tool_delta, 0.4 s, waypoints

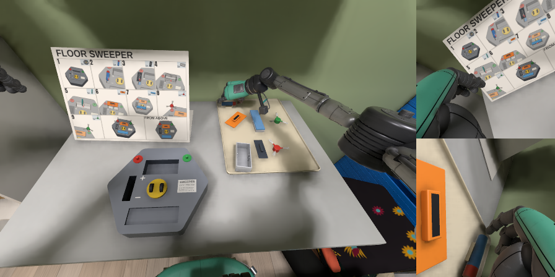R 106 421 594, -3 81 59, -100 -1 -4, 52, tips 15 1 124, 15 92 125, 6 44 74, -10 40 66, -21 39 59. L -353 164 210, 0 100 0, 13 0 -99, 96, tips 15 12 123, 21 -106 124, 4 -106 125, -13 -107 122, -28 -104 102. Base. Head -7 37. Camera 449, 2 75 66, 100 -2 0

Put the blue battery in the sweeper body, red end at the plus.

R503500503500500500496t500505500i500496500m500500500r500500500l500500500 L500500500
